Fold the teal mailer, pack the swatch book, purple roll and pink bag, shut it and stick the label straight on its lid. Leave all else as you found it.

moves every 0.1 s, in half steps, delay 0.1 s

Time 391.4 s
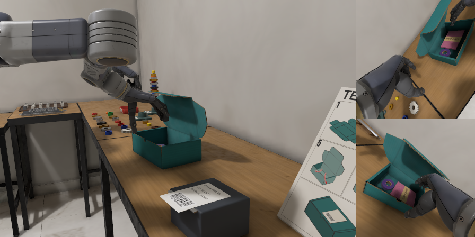C511 R472546485521597513583475550090t515495624i521600625m504599625r487600622l473600605e468486394 L449532551500600499400500504041t515492624i515415625m506457574r490460566l479461560e347475570

R474488484
R491496495499500502500
hold
hold
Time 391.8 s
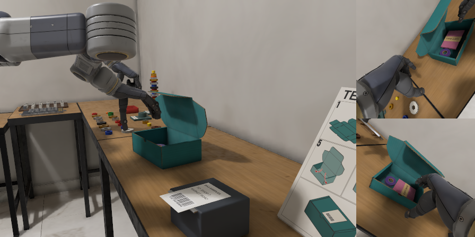C511 R467544482519597512583477550090t515495624i521600625m504599625r487600622l473600605e468484392 L449532551500600499400500504041t515492624i515415625m506457574r490460566l479461560e347475570

hold
Lt500502501i501497501m500500505r500500501
Lt500508501i502491501m499495522r500502511l500501504
Lt500515500i504484500m498473543r498488541l501500524
Lt501516498i505485498m498448543r496461553l497477545
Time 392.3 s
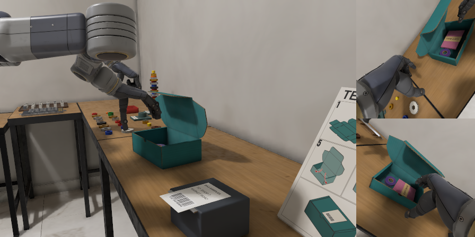C511 R467544482519597512583478550090t515495624i521600625m504599625r487600622l473600605e468484392 L449532551500600499400500504047t515496625i516410626m506457583r490461569l479462561e347475570

Lt501511497m499449525r497435539l491443538
Lt500506499i502496499m500465507r499445513l492443517
Lm500484500r501476501l496463498
Lm500493500r501491498l500483494
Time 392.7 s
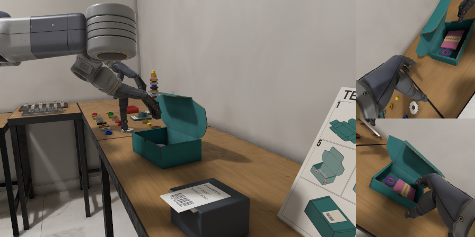C511 R467544482519597512583478550090t515495624i521600625m504599625r487600622l473600605e468484392 L449532551500600499400500504096t515512623i521395624m504401626r487402624l472413609e347475570

hold
Lm500499500
hold
hold
hold
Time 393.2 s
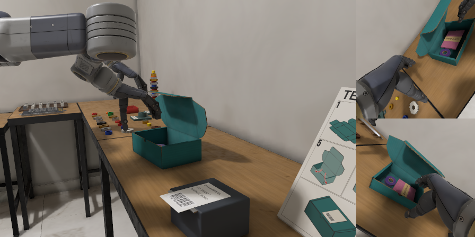C511 R467544482519597512583478550090t515495624i521600625m504599625r487600622l473600605e468484392 L449532551500600499400500504096t515512623i521394624m504394626r488394622l472396603e347475570

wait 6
R505478476506498507500t500508500i500491500m500492500r500493500l500494503 L509496499488494498500t500488501i500510501m500507499r500507500l500505503
R513456454514496514500t500513500i500487500m500487500r500489500l500490504 L522494500476488495500t500483501i500514501m500512499r500511500l501509504
R523440434522494521500t500512500i500488500m500488500r500489500l500490504e462478364 L527494497471484493500t500485501i500513500m500512500r500511500l501509504
R534432423526492527500t500511500i500487500m500488500r500489500l500490502e439478346 L529494498467482492500t500487500i500511500m500513500r500511500l500507503
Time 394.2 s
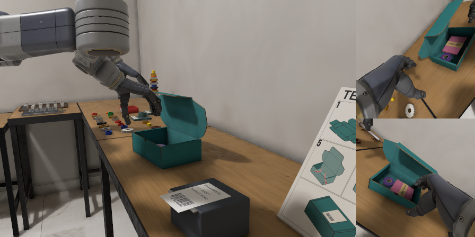C511 R469538476512598518584480551070t515504624i521589625m504589625r488591622l472592608e466482382 L452531551503599488400503498078t515499624i521407625m504403625r488403622l472403606e347478571

R552434426531490531500t500512500i500487500m500488500r500489500l500487500e422482355 L530492499463482490500t500487500i500512500m500513500r500511500l500510503
R576444441535490532500t500503500i500499500m500499500r500493500l500494500e430520390 L530494501462480492500t500488500i500512500m500512500r500511500l500516502e505528504
R601466466534490530500t501513499i499495500m500498500r500493500l500496499e463570445 L532496501462480492500t500496500i500506500m500511500r500511500e513538501
R615492486532490529500t500503500i500497500m500496500 L534496500462480492500t500498500i500505500m500505500r500505500l500504500
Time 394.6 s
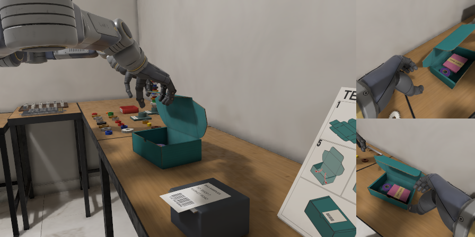C511 R480526464491592537584487553049t515515624i521578625m504579625r488580622l473579609e452481352 L459530550512593465401507484052t515485624i521420625m504417625r488415622l472416610e349486571

R616510499530492528500t500502500i500496500m500495500l500498500 L534498500461480490500t500498500m500504500r500505500l500501500
R614514505528492528500t500504500i500497500m500499500 L530496501463482490500t500501500i500501500m500500501r500504500
R607514504525492524500t500499500i500499500m500499500 L526496499465482491500t500496500i500503500m500502500
R597514503524492522500t500499500e534544579 L524496498469484492500t500498500i500501500
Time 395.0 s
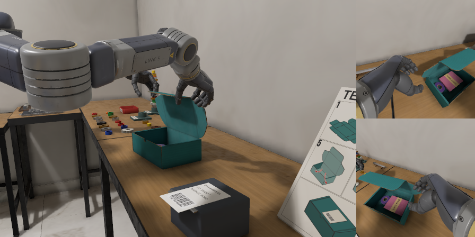C511 R508526464466575557582495556039t515521624i521574625m504576625r488576622l473578609e454500357 L468529550526576440406506467045t515484624i521424625m504423626r488423622l472422609e351497571

R578514502520496516500i500501500e532520572 L520498497472486494500t500495499i500503499m500502499
R559508501515498512500 L518496498476488495500t500500499i500499500m500501500
R532504499 L509496499486492497500t500501500
R509500499502500501500 L501498498
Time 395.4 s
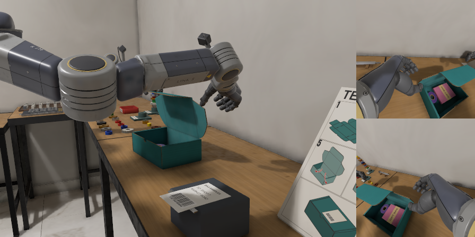C511 R523528466455562564581497559041t515519624i521575625m504575625r488575622l473578609e461507373 L473528549536562430410502457039t515480624i521426625m504425625r488424622l472422609e352504569

R499498497 Lm500499500
hold
hold
hold
R488512510t500505500i500495500m500495500r500494500l500496500 L506510483t500495500i500505500m500505500r500505500l500504500e508498501
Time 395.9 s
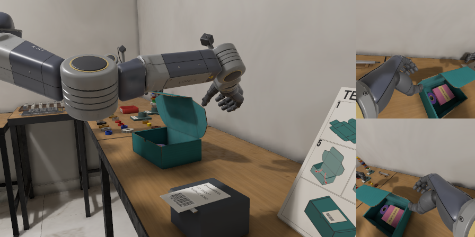C511 R523528466455562564581497559041t515519624i521575625m504575625r488575622l473578609e461507374 L473528549536561430410503456042t515482624i521425625m504425625r488424622l472422609e352505569

R479522522499500502500 L512522468500502500500e519500501
R477528526t500505500i500495500m500495500l500496500 L514526463i500505500m500505500r500505500l500504500
R477528528t500503500i500498500m500499500l500497500 L515526465i500502500m500501500l500504500
R477526528t501509498i500495499m500498499 L515526467t501492498i500505499m500502499
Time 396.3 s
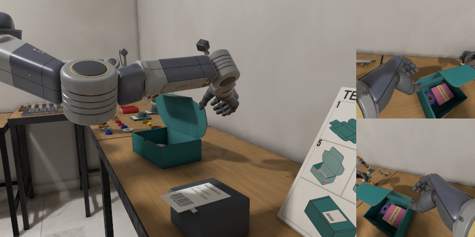C511 R521531469454562564581498559033t515523624i521570625m504571625r488570622l472574609e460509375 L475531545536561429410502457033t515478624i521429625m504429625r488429622l472425609e354505569

R480522524t500502500i500498500m500499500 L511524470t500499500i500502500m500501500
R488514515t500498500i500501500 L505514481t500494499i500504499m500502500
R494504504 L501504492t500501500i500499500m500499500
Lt500502501i500498501m500500501
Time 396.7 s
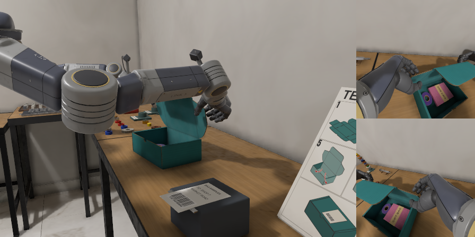C511 R517537475454562564580498559025t516528624i521567625m504569625r488570622l472572609e460513376 L478537538535561429410502457026t515474624i521433625m504431625r488430622l472429609e357507569

Li500497501
Rt500503500i500496500m500496500r500495500l500496500 Lt500499501i500503500m500504500r500505500l500504500
Rt500504500m500495500r500494500l500495500 Lt500495500i500506500m500506500l500505500
Ri500496500m500495500r500494500l500495500 Lt500495500i500506500m500506500r500506500l500505500
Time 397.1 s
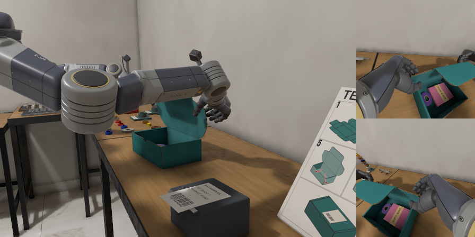C511 R516537475454562564581498559028t515525624i521568625m504568625r488568622l472571609e460513376 L478537538536561429410502457027t515475624i521432626m504432626r488432622l472430610e358507569

Rt500503500i500495500m500495500r500494500l500495500 Lt500495500i500506500m500505500r500506500l500506500
Rt500503500m500495500r500494500l500494500 Lt500496500i500506500m500506500r500506500l500506500
Rt500503500i500495500m500495500r500494500l500494500 Lt500496500i500506500m500506500r500506500l500506500
Rt500504500i500495500m500495500r500494500l500494500 Lt500495500i500506500m500506500r500506500l501506500
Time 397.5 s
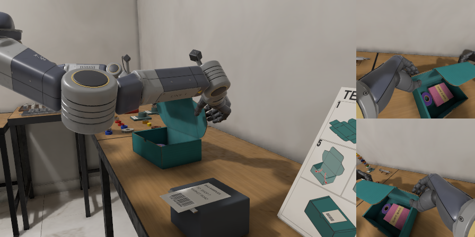C511 R516537475454562564581498559017t515530624i521562625m504561625r488560622l472564609e460513376 L478537538536561429410502457013t515468624i521441626m504439626r488440622l472438610e358507569

Rt500504500i500495500m500495500r500494500l500494500 Lt500495500i500506500m500506500r500506500l501506500
Rt500504500i500495500m500495500r500494499l500494500 Lt500495500i500506500m500506500r500506499l500506500
Rt499504500i500495500m500495500r500496499l501495500 Lt500495500m500505499
Rt499504500i500495500m500496500r500499500 Lt500493497i500505498m500502498r500502499l500506499
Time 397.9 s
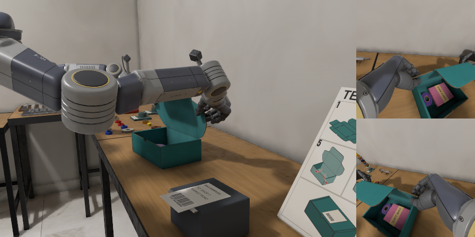C511 R517537475454562564581498559006t516534624i521556626m504555625r487553622l472556610e460513376 L478537538536561429410502457002t515464625i521447626m504446626r488446622l472445610e358507569

Rt500505499i500497499m500499499r500499499l500497500 Lt502481492i499508496m500504497r500502499
Rt502515494i499493496m501497497r501497499 Lt503471486i499513494m501506496r500503499
Rt503525489i499489494m501494496r501495498 Lt504470486i499513494m501506497
Rt503526488i499488494m501493496r501495498 Lt504469486i498514493m501507497
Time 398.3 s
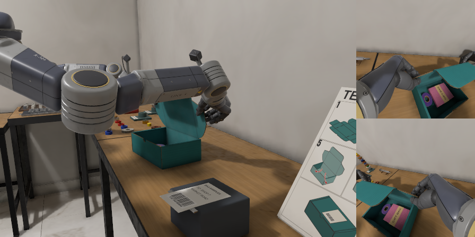C511 R516537475454562564581498559000t515537624i521551625m504553625r487553622l472552610e459513376 L478537538536561429410502457000t515463624i521451625m504448625r487448622l472451609e358507569

Ri499487494m500492496l500499500 Lm500507497r501503499
Rr501495498 Lr501503499
Lt503469486
hold
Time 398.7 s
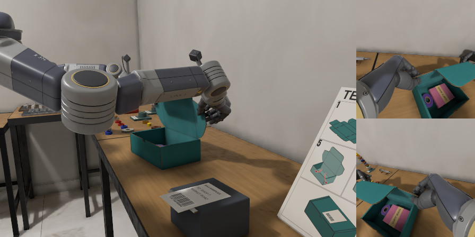C511 R516537475455562564581498559000t515538623i520551624m504552624r488552622l472550610e459513376 L478537538536561429410502457000t517463625i525452625m504450625r488449622l472451609e358507569

R499500497500504500500 L497498497500498500500
R493500495500516500500 L495500496500484500500
R488500493500526500500e484498458 L489500494500472500500
R488500493500526500500 L488500491500474500500
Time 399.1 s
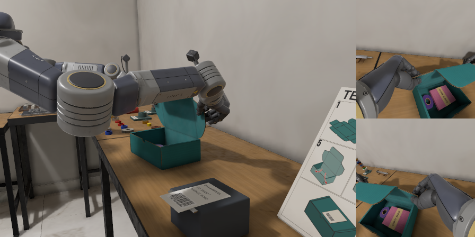C511 R516537475460562568585497553000t515539623i520551624m504552624r488552622l472550610e458513373 L478537538541561433414502449000t517463625i525452625m504450625r488449622l472451609e357504570

R491500496500522500500 L490502492500480500500e506442507
R493500497501520503500 L493502491498484499500e496498500
R491502496501518503500 L493502491498484499500
R489502496500520500500i500488495m501493497r500494497 L492502488498478499500i495513493m500505498r500504498
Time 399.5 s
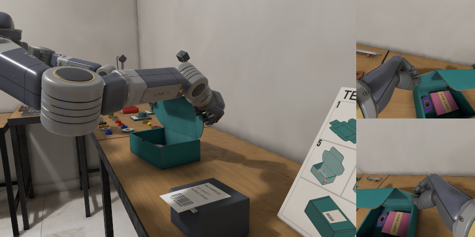C511 R515537474471561574593498538000t515538623i520550624m504552624r488553622l472550610e456511366 L476537537551561439422502437000t517463625i525452625m504450625r488449622l472451609e356492572

R486502497498526499500 L492502488498472499500
R484504498499528502500e503458482 L492502488499470502500
R481504499501528503500e497490490 L492504488499472502500
R482504502501526503500m501492496r502493497 L492504486498472499500t504469485i500513494m501506497r502506497
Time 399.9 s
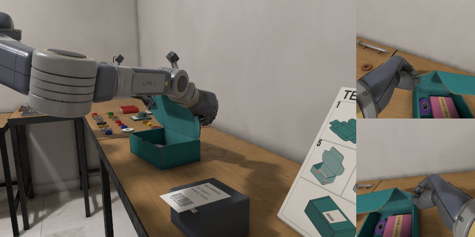C511 R513538473484561577597497522000t515539623i519551624m504552625r487553622l472550610e455504360 L475537536561561449434502425000t515463624i520451625m504449625r487448622l472451609e352514566

R482504502501528503500 L493506485498470499500
R479504505499532502500 L493506480499466502500
R478504507499538502500 L491508477499464504500i503512495r500504498
R476504508501540503500e482576542 L493508474497462501500
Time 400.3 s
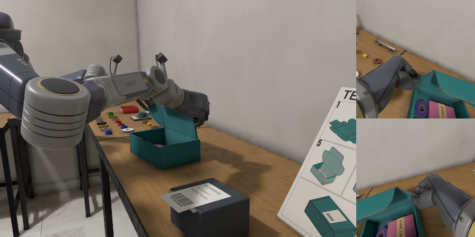C511 R510538473503561579600498497000t515539623i519551624m505552625r488552622l472550610e451515360 L474537533572560466456503410000t514462624i518451625m504449625r488448622l472451609e355529559

R474506512501540503500e488560549 L495508473497460501500i500515493
R473506515499538502500e495550558 L498506467497462501500i495517492m500507496
R471506519500538500500e501540565 L502508462497462501500
R466508528503538499500t502524489i500486493r500497498e505534572 L506510455498462499500
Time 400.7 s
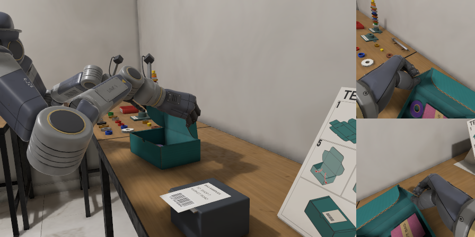C511 R506538475527560576595498468000t516539623i519552625m505551625r488549621l472550610e448529370 L473538529580559488483502401000t515460624i522447626m504448625r487449621l472451609e367538550

R462514526506534496500e498534568 L504516450502468494500i497520490m501508496
R459528512510522485500i502483493r500501500e471544532 L490530453508480484500i498520491r501501500
R455540500516508476500t501523490i503482492e445554494 L477540459514492475500t503473487
R458546493517496472500e431550467 L472548468517502472500e453522493
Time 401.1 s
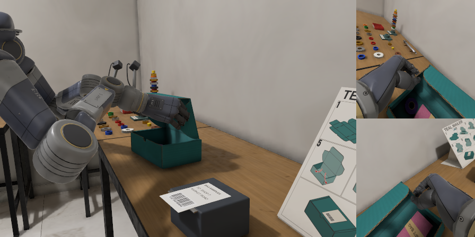C511 R500541476549551571585492447000t516539623i516554625m505552625r488547619l472550610e445537380 L472540523586550509506507400000t516459623i520445627m503448625r488451620l472451609e378542542

R468550490517490472500t500522490i503483492 L472552477517508472500i500524490r500501500e448508508
R476550489515486472500i500484493e421538461 L475554486516512476500e449500515
R479544492510486478500e427534472 L479550492513514483500e457502512
R485530501504490491500t497522490i499483492e459518489 L489534496507510494500t500474488i498523490r500501499e473502505
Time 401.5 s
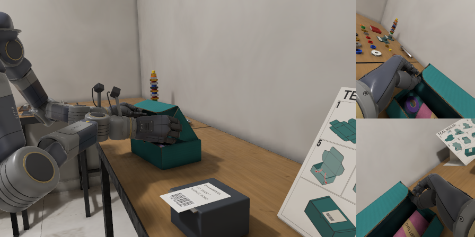C511 R494548472555529578584480449000t518540623i521554625m505552625r488548620l472550610e429546372 L466548519595529511505520402000t519460623i521444627m504447626r488452621l472451609e368545542

R494516504 L498520499
Ri499485494
Lt496474488i496524490m501507497
R499500502500500500500
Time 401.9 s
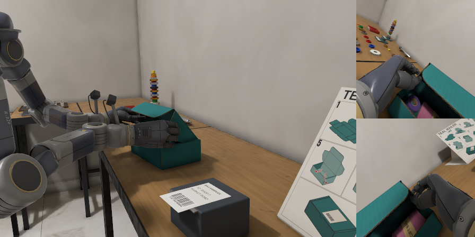C511 R493550472554526580584478450000t519539623i523555625m505552625r488548620l472550610e424549371 L465549519596526511505522403000t520460624i523444627m504448625r488453620l472451609e365545542

hold
R499500502t495522490i497484493
hold
Ri498483493 Lt495474487
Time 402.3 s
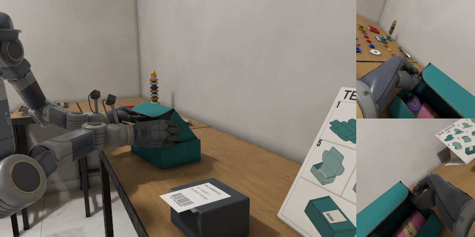C511 R493549472555525579583478449000t518539623i521554625m505551625r488548620l472550610e423550371 L465549519596526510505522403000t520460624i522444627m504448626r488453620l472451609e365545542

Ri499482492
R500500500500500500500 Lt494474488i497524489
R497498501i496487495m500495498
Rt492526488i493490496m499499499
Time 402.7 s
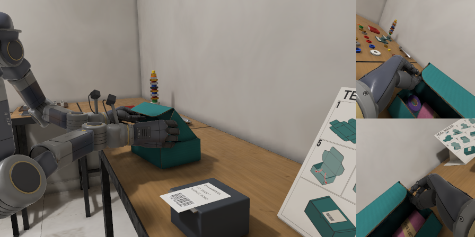C511 R494550471556525579582478448000t521537624i528553625m505548623r488548620l472550610e423550372 L465549519596526511505522403000t520460624i522444627m504448626r488453620l472451609e365545542

Ri494488495 Lt494475488i498526488
Rt496523490i497483493m500496498
hold
Rt498515494i500488495m501497499 Lt492478490i498521491m501506497r500499501
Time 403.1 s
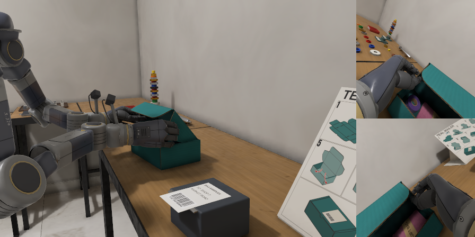C511 R493549472556525579582478448000t516538623i519554626m504551624r488548620l472550610e423550372 L465549519596526510505522403000t519460624i522444627m504448626r488453620l472451609e365545542

Rt500504499i503497499m500499499 Lt491481492i498519492m500505497
Rt501499500i501502500m500501500r500501500l500501500 Lt490485494i499518493m500504498r500499501
Rt500498500i501503500m499503500r500503500l500503500 Lt491487495i499517494
Rt500497500i501504500m499504500r500504500l500504500 Lt491487495m501503499
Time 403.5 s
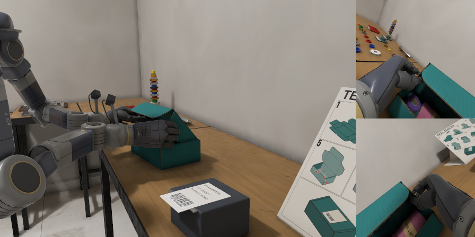C511 R493550472556525579583478448002t517536624i521556626m504551624r488548620l472551610e423550371 L465550519596526510504521402000t519461624i523444627m504448625r488452621l472451609e365545542

Rt500495500i501506500m500507500r500508501l500507500 Lt492488495i497516494
Rt499487500i500515500m500511500r500516501l500520500 Lm500502499
Rt499489501i500514499m501512501l500517500 Lt493488496m500501500
Rt499494500i499507499m500510501r499510501 Lt494488496i497513495
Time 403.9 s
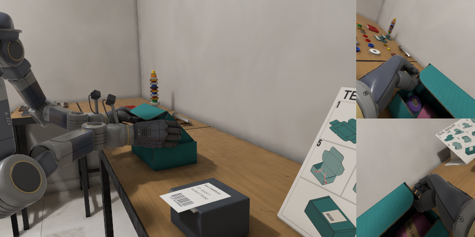C511 R493550472555526579583478449022t516527624i522568626m503562624r488561620l472566610e423550371 L465550518596527509503521402000t517462624i522446627m504449625r488452621l472451609e365545543

Rt499499500i499500500m500506501r499506501l501504499 L497506501
L497506501501500503500r499499500
hold
Ri500499500r500501500 Lt496489496
hold
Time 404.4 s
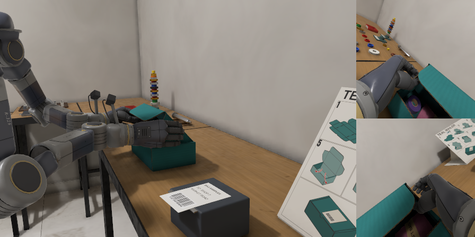C511 R493549472555526579583478449031t515524624i521571625m504569625r487569621l473573609e423550371 L465550518596526508503522402000t515462624i520446627m504449626r488451621l472451609e365545543

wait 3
R500500500497496501500
R499500502497494503500
R497498501497496501500
hold
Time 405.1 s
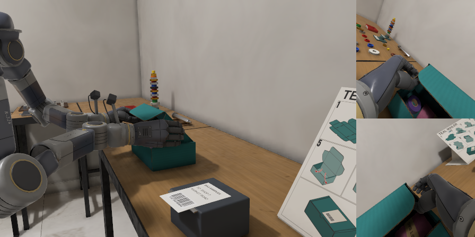C511 R493550472553527580585478451030t515524624i521570625m504569625r487570621l473573609e424549370 L465550518596526508503522402000t515462624i520446627m504449626r487451621l472451609e365545543

hold
R477510487t500498500i500502500m500502500r500502500l500501500
R454520476t500489500i500510500m500511500r500511500l500507500
R440518466t500484500i500515500m500515500r500513501l500513501e479488460
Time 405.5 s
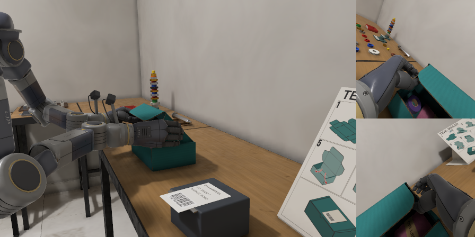C511 R491551471553528580585478452031t515524624i521570625m504570625r487571621l473573609e423549369 L465550518596526508502522402000t515462624i520446627m504449626r487451621l472451609e365545543

R444510457m500512500r500512500e491476450
R467490434
R497470418495496502500l500503499e484444417
R524462432480484507500e482440423
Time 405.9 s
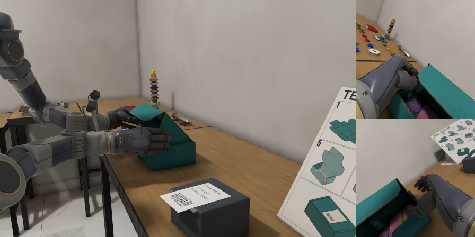C511 R481553463553528580585478452060t515509624i521584626m504584625r487584622l472586610e420544357 L465550518596526508502522402000t515462624i520446627m504449626r487451621l472451609e365545543

R542460458465472512500e521420433
R548460482459466512500e574388447 Lm499500500
R546464498456464513500e599364465
R545468504458466514500e599348486
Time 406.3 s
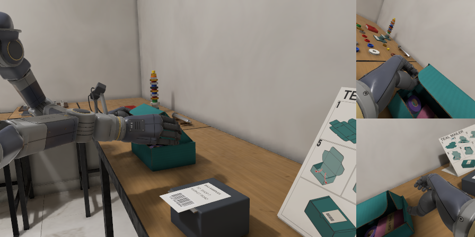C511 R489545450536549580593476473062t515508624i521585625m504585625r487586622l472588609e425525342 L465550518596526508503522402000t515462624i520446627m504449626r487451621l472451609e365545543

R544468504458466514500e588332506
R542470503459468512500e572324523
R539472504463472512500e556320545
R529478502476482508500e533364547
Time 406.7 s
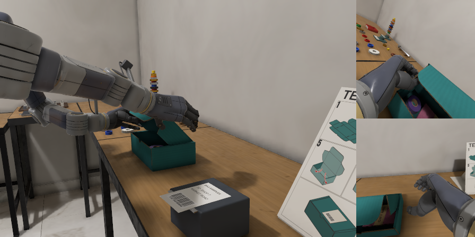C511 R497539451510575566598481506062t515508624i521585625m504585625r487586622l472588609e444489343 L465550518596526508503522402000t515462624i520446627m503449626r487451621l472451609e365545543

R513486501490492503500e512436526
R501496498497498501500e502486505
hold
hold
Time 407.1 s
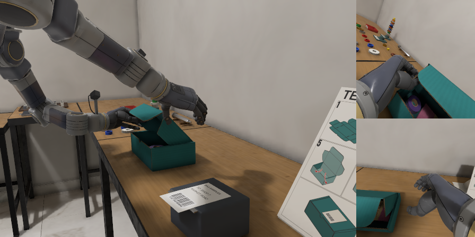C511 R501537451502582558598486516062t515508624i521585625m504585625r487586622l472588609e448471349 L465550518596526508503522402000t515462624i520446627m503449626r487451621l472451609e365545543

hold
R498500499
Re500518496
Re495542485
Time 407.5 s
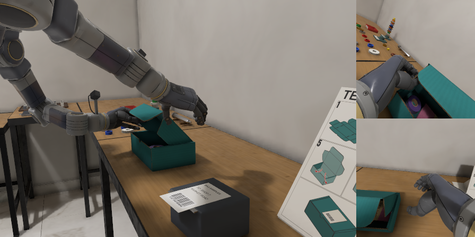C511 R501537451502582557598486516062t515508624i521585625m504585625r487586622l472588609e448472349 L465550518596526508503522402000t515462624i520446627m503449626r487451621l472451609e365545543

Re494560483
Re493566485
Re492570488
Re488580491
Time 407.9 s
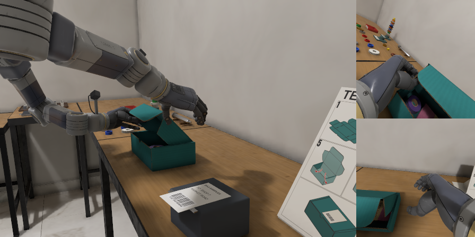C511 R501537451502582557598486516062t515508624i521585625m504585625r487586622l472588609e447483345 L465550518596526508503522402000t514462624i520446627m503449626r487451621l472451609e365544543

Re488582498
Re488578504
Re486582510
Re484584515
